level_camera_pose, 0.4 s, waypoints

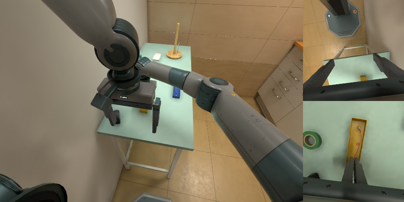R -40 595 536, 0 100 0, 97 0 -23, 5. L -58 358 225, 0 100 0, -98 0 19, 128. Camera 1497, 0 74 68, 100 0 0
R490649384500600500597500477005 L485590306500600500402500519128

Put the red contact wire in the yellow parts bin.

R490658382500600500597500477000
